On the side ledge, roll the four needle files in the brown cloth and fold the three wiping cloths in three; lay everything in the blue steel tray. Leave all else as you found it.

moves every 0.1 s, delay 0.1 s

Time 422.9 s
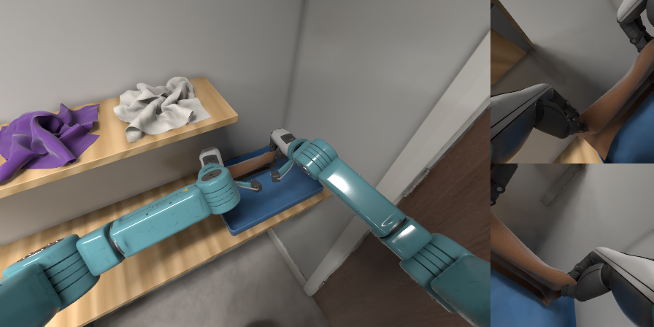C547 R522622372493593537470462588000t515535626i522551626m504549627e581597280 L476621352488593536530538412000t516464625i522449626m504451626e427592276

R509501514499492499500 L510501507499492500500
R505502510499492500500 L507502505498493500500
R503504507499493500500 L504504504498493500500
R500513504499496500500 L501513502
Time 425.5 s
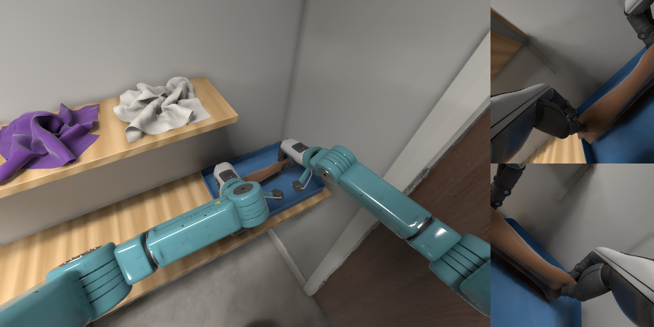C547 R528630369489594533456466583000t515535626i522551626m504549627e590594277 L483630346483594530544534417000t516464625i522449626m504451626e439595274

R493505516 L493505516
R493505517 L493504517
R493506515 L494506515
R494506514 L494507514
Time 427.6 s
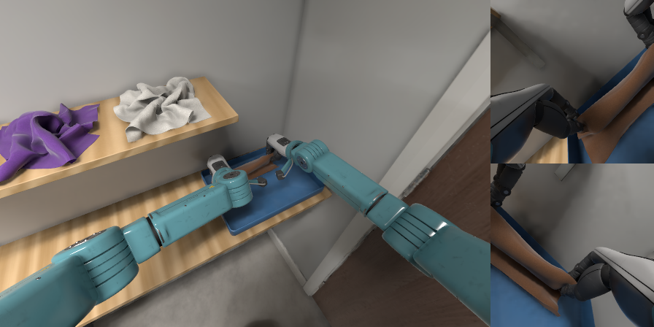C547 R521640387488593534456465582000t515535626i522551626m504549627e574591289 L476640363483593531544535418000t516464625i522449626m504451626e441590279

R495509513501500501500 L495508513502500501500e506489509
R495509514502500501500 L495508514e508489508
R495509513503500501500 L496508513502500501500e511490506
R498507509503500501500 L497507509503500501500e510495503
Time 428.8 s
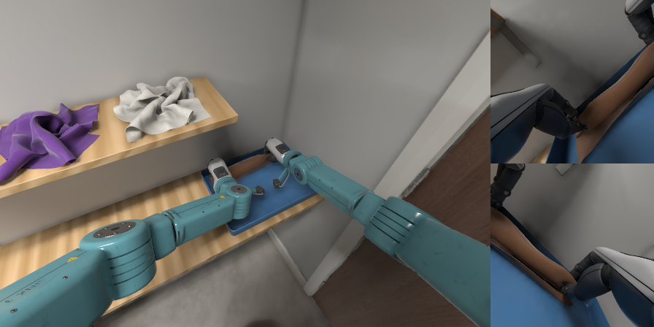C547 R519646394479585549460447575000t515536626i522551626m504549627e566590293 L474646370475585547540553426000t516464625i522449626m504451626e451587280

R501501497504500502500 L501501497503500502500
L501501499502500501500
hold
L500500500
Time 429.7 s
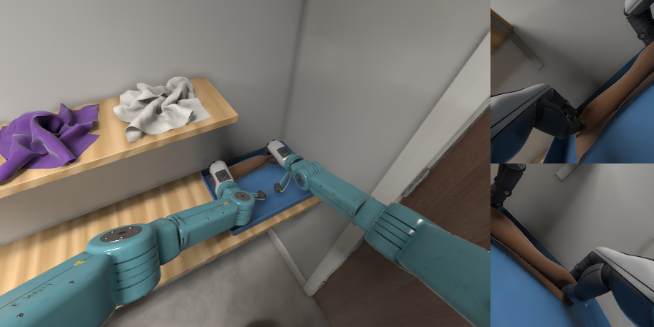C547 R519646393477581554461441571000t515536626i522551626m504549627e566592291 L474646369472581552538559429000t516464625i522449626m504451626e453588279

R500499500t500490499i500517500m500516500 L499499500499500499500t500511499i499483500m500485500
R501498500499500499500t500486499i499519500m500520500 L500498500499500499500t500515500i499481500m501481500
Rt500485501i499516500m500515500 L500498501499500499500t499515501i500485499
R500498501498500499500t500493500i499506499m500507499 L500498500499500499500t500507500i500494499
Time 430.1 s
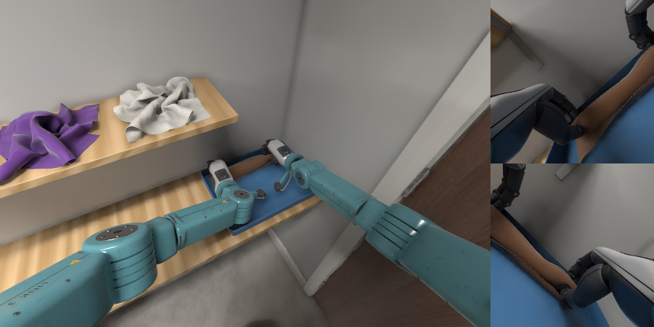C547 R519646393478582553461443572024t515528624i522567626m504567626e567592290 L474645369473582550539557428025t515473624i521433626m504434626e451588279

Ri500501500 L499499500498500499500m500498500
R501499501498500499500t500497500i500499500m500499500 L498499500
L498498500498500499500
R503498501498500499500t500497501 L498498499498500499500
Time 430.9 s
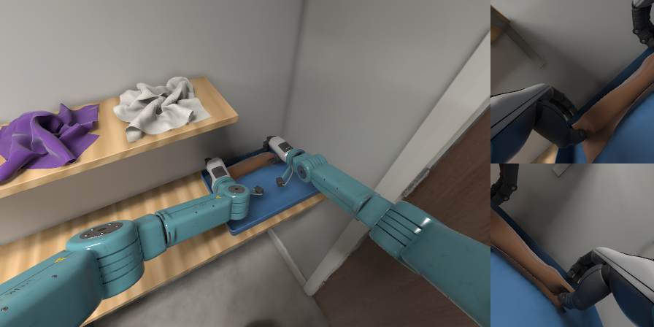C547 R521644393480585548459448575033t515522625i521570625m504570625e569591291 L473643368475585546541552425032t515477624i521430625m504429626e445588280

R506490498497500498500 L498490494497500498500
R506487496497500498500 L501487493497500498500
R505485494496500498500 L502485493496500498500
R504483492495500498500 L504483492496500498500e489494504
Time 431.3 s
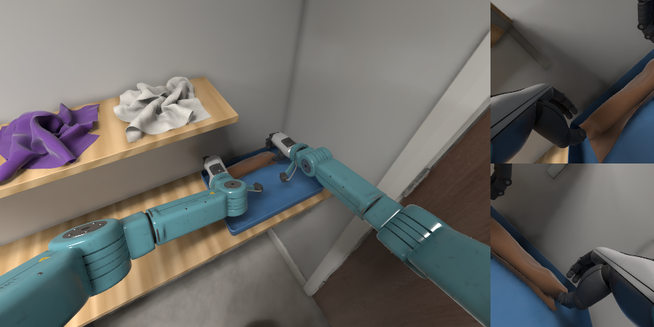C547 R523639392482588544458452577032t515523625i521570625m504570625e572592289 L473639365478588542542548423032t515477624i521430625m504429626e440587281

R504481490495500497500 L506481491495500497500
R503478487495500497500 L509479490494500497500
R503478486494500497500 L511478490494500497500
R502485490 L507486493
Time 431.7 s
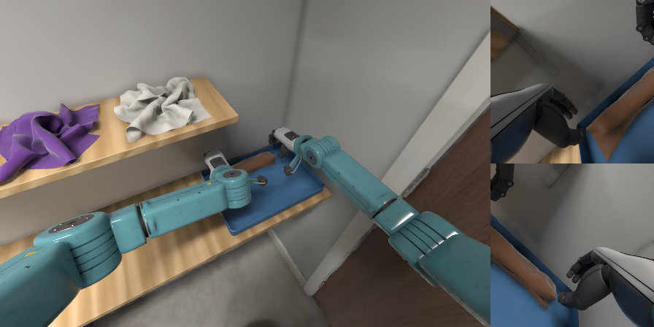C547 R525631387486592538456460581032t515523625i521570625m504570625e577593287 L476631361482592535543540419032t515477624i521430625m504430626e435585283

hold
L500500500
hold
hold
hold
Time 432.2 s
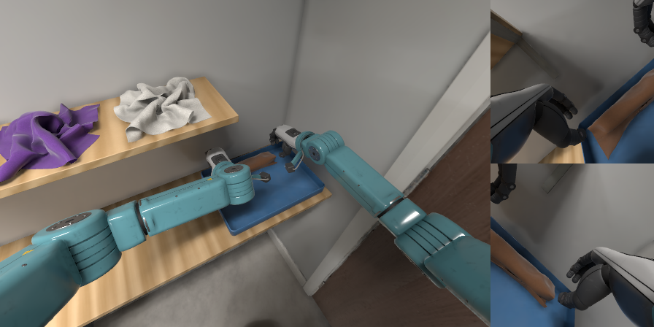C547 R526629385487593536456462582032t515523625i521570625m504570625e579593286 L477628360482593534544538419032t515477624i521430625m504429626e435585283

B498499504
B492496516
B484491533
B476486548
B470483559
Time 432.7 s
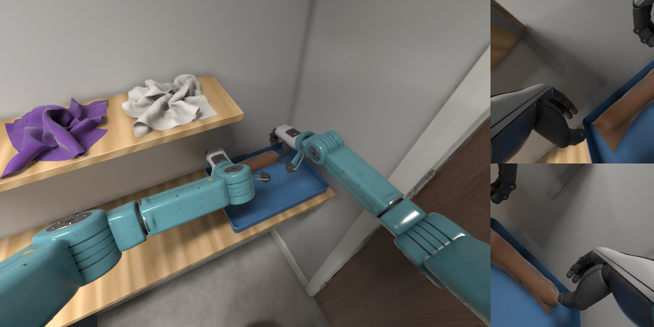C547 R526629385487593535456462582032t515523625i521570625m504570625e579593285 L477629359482593533544538418032t515477624i521430625m504429626e435585283

B466482565
B466481566
B469482563
B473485554
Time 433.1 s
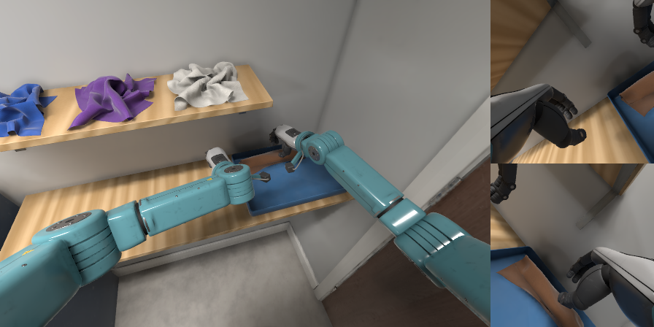C547 R526629385487593536456462582032t515523625i521570625m504570625e579593286 L477628360482593534544538419032t515477624i521430625m504429626e435585283

B480489541
B488493525
hold
hold
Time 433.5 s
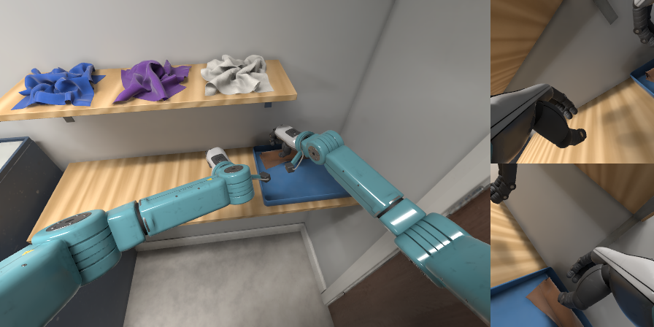C547 R526629385487592536456462581032t515523625i521570625m504570625e579593286 L477628360482592534544538419032t515477624i521430625m504429626e435585284

hold
hold
hold
hold
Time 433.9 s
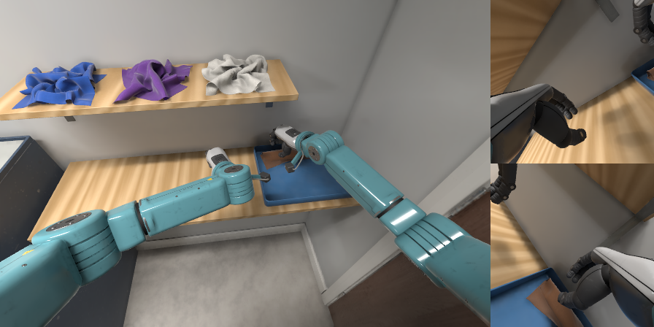C547 R526629385487592536456462581032t515523625i521570625m504570625e579593286 L477628360482593534544538419032t515477624i521430625m504429626e435585283

hold
R499498488501502501500t500497500i500504500m500504500 L498498494501502500500t500504500i500495500m500496499
R499494474503504503500t500496500 L495494487502504501500t500505500i500494500m500495499
R499489461505506504500 L492489481503507502500m500495500
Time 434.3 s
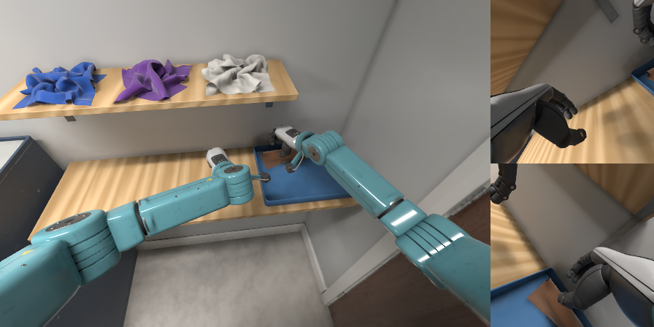C547 R525629383487592536457462582033t515523625i521571625m504571625e579594284 L477628359483592534543538418033t515477624i521429625m504429625e434585283

R499485455507507505500 L491485479504509502500
R498481456507508505500 L490482480504509502500
R497478462507509505500 L490479482504509501500
R496474471507508504500 L490475485504510498500e467491495
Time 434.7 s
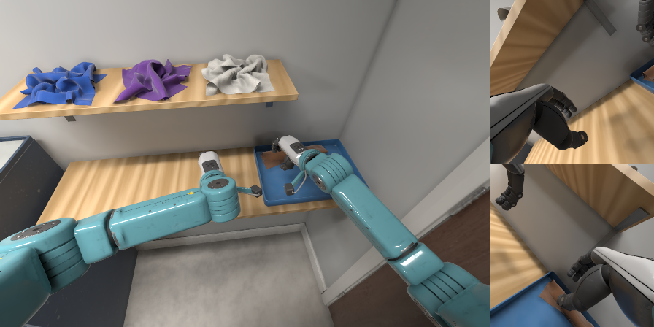C547 R525622366484588546468452582040t515519625i521574625m504574625e582605266 L473622351485590541532544416042t515481624i521424625m504424625e422586280

R496471477506507503500 L490471487503510494500e464487494
R496465481506506502500 L489465489502511492500e463485492
R495461482506506501500 L489460490502511490500e462483490
R495457484506506501500 L489456492502511490500e464481490
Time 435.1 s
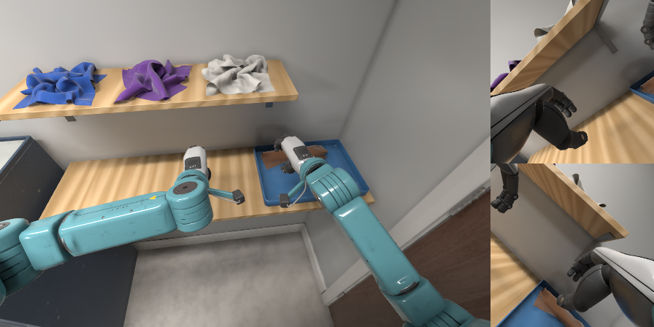C547 R523610356485582555479443579040t515519625i521574625m504574625e577610256 L470610345497588547522546414043t515482624i521424625m504424625e407581277

R495455487505506501500 L490455493502511490500e466479490
R495456490505506501500e482501511 L492455495502512489500e469478489
R494457493506506501500e489496520 L494457497502512489500e472478489
R493459496504504501500e495491528 L496459499500510488500e478479491
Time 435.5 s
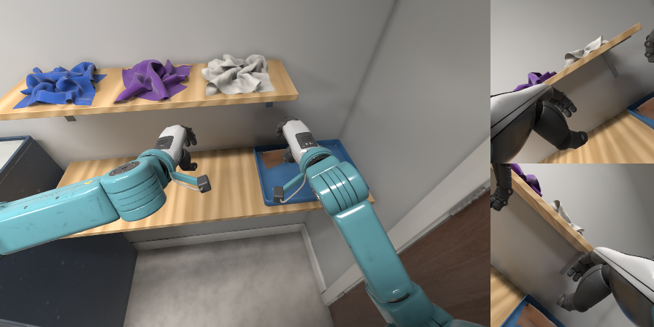C547 R522591350489577563487436576040t515519625i521574625m504574625e569611257 L467591342519585549515546413043t515482624i521424625m504424625e392573272

R494460499502502500500e498486536 L497462500498508487500e483481493
R494459500e493484538 L497463502497506486500e486482494
R493459500e493481540 L497464503497506486500e488482495
R493462501e495478539 L497466504497506486500
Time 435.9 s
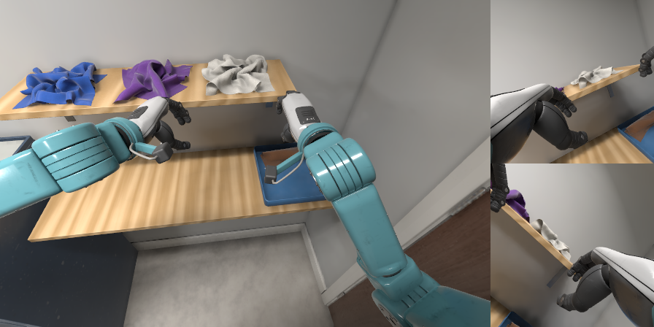C547 R519573349492574566491433574040t515519625i521574625m504574625e567606270 L466574342540581544512543410043t515482624i521424625m504424625e384564269

R494467502e499476536 L497470505497506486500
R495476503e500479528 L498477506496505486500
R495484506499500500500e499483521 L498483508495505486500
R495491517498500500500e496486517 L499488516493504487500
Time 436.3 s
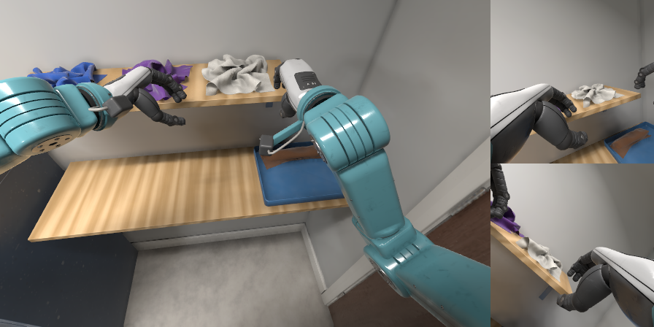C547 R517559350492574566490433574040t515519625i521574625m504574625e566597285 L466561343559573536513535407043t515482624i521424625m504424625e381559267

R494494528498500500500e494487515 L499491523492503488500
R495497529498500500500e495489512 L501496523493503491500
R497499523e501489510 L501498518495502494500
R498499512e504493506 L501499509497500496500
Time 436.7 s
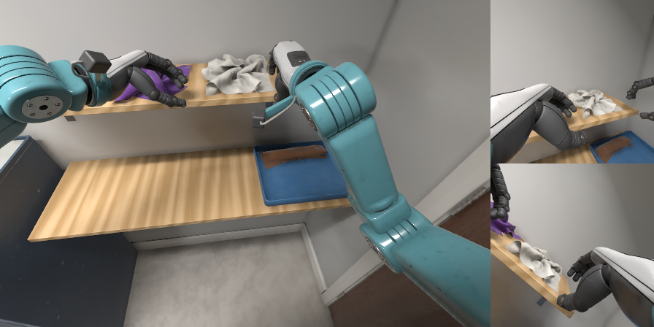C547 R514557359492577564490436576040t515519625i521574625m504574625e564591291 L466557351572565525512523404043t515482624i521424625m504424625e382557270

L500500503
L499501500500500500500
hold
hold
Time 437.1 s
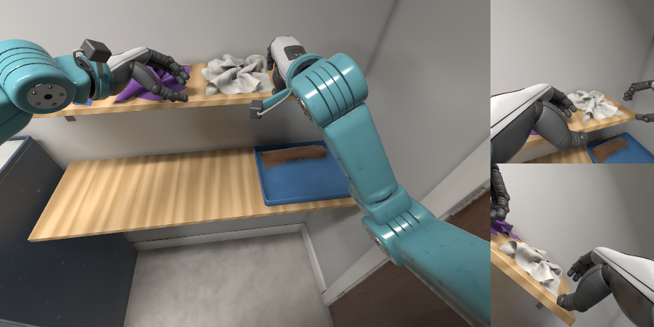C547 R514556362492576564490436576040t515519625i521574625m504574625e565589293 L466556353575563523513520403043t515482624i521424625m504424625e383557271

R500503501499500500500t500499500i500502500m500502500 L502502504499500500500
R499506502498500500500t500493500i500507500m500507500 L504503507498500500500
R499508503497500499500t500491500i500509500m500509500 L505505511497500500500
R498509503496500499500 L506506513496500500500
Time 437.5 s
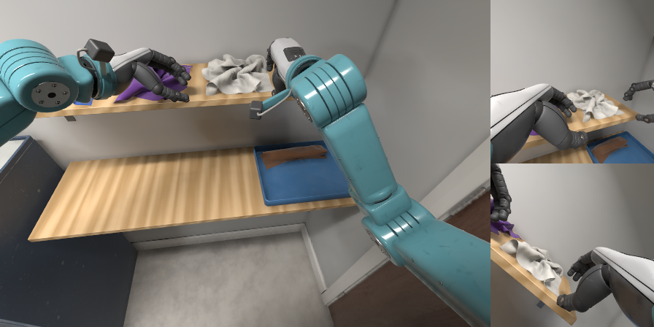C547 R514557363492577563490436577043t515518625i521576625m504576625e565590293 L467557354575563522512519403043t515482624i521424625m504424625e384557272

R498509503496500500500 L507506512496500499500
R499509503497500500500 L508505509496500499500
R500509503498500500500 L508505506497500500500
R500508504498500499500 L508504504498499500500
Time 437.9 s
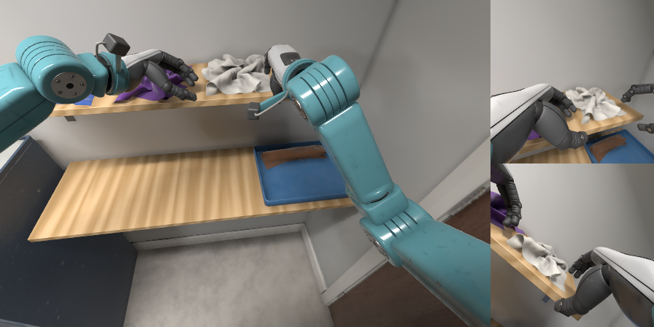C547 R513561364492581559490441580057t515511625i521583625m504583625e564590293 L470560359575564518512513402043t515482624i521424625m504424625e388557276

R499507504498500500500 L509505503
R499506504498500500500 L509505503499500500500
R500506504 L510504503
R500506504499500500500 L510503503499500500500
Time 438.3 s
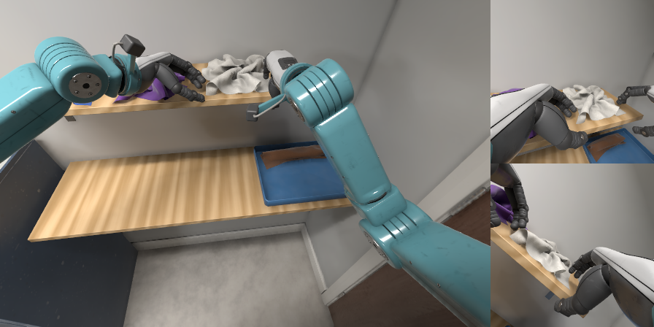C547 R513565365493582556490443582058t515510625i521583625m504583625e564590292 L474562360575564517513511401043t515482624i521424625m504424625e391558279

R500506504498500500500 L510503502
R499505504 L510503502499500500500
R499503503 L508503502
R500502502499500500500 L506502501
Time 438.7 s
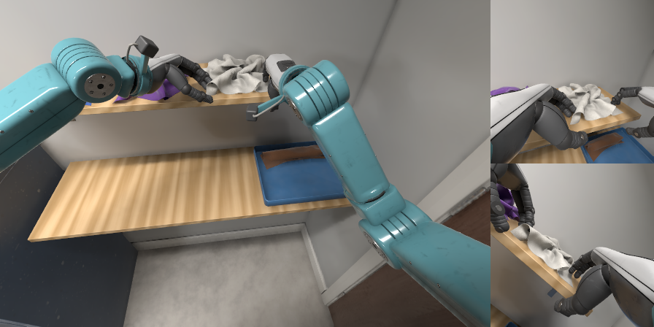C547 R513567367493583555490445583058t515510625i521583625m504583625e564591292 L478563361575564516513509401043t515482624i521424625m504424625e394558281

hold
hold
hold
R499500500 L500500501t500498500i500501500m500502500
R499501500 Lt500495500i500504500m500505500
